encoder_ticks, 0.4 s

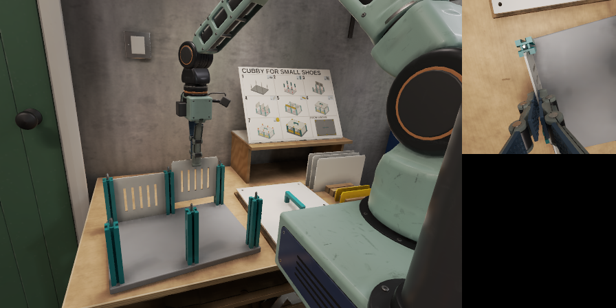R joints -2 46 24 87 -21 52 117, 562 174 176, 0 0 -100, -99 -10 0, 3. Torso joints 403. Base. Camera -166 328 453, 89 -32 -33, -32 -95 4
2025,2566,2318,3041,1807,2635,3377,3,403,0,0,2048

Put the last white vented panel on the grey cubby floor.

2017,2598,2306,3047,1793,2596,3387,0,403,0,0,2048
